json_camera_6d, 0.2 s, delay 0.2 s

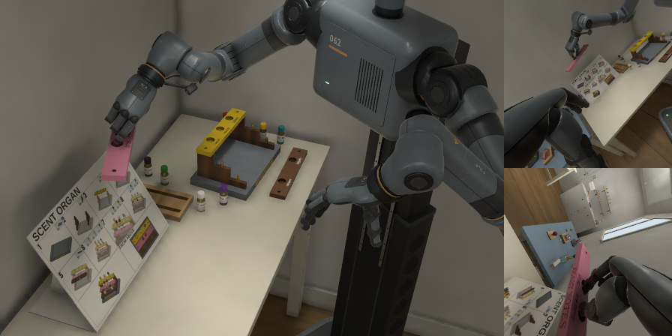R -300 -74 1502, -58 67 47, -19 45 -87, 4, tips 16 32 123, 25 60 125, 6 45 64, -14 42 57. L 165 105 1197, -5 80 59, 85 35 -40, 96, tips 17 13 122, 29 -106 123, 6 -107 125, -18 -107 121. Base. Camera 1308, 4 -80 -59
{"right": {"position": [-0.300, -0.074, 1.502], "rotation": [0.795, 0.591, 0.137, -0.188, 0.455, -0.871], "gripper": 0.004, "thumb": [0.016, 0.032, 0.123], "index": [0.025, 0.060, 0.125], "middle": [0.006, 0.045, 0.064], "ring": [-0.014, 0.042, 0.057]}, "left": {"position": [0.165, 0.105, 1.197], "rotation": [0.522, -0.484, 0.702, 0.851, 0.345, -0.395], "gripper": 0.096, "thumb": [0.017, 0.013, 0.122], "index": [0.029, -0.106, 0.123], "middle": [0.006, -0.107, 0.125], "ring": [-0.018, -0.107, 0.121]}, "base": [0.000, 0.000, 0.000]}

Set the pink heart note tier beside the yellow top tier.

{"right": {"position": [-0.301, -0.076, 1.504], "rotation": [0.795, 0.591, 0.136, -0.187, 0.453, -0.872], "gripper": 0.000, "thumb": [0.019, 0.042, 0.120], "index": [0.024, 0.051, 0.121], "middle": [0.006, 0.045, 0.064], "ring": [-0.013, 0.042, 0.056]}, "left": {"position": [0.163, 0.103, 1.198], "rotation": [0.522, -0.484, 0.702, 0.851, 0.344, -0.397], "gripper": 0.096, "thumb": [0.017, 0.013, 0.122], "index": [0.029, -0.106, 0.123], "middle": [0.006, -0.107, 0.125], "ring": [-0.018, -0.107, 0.121]}, "base": [0.000, 0.000, -0.182]}
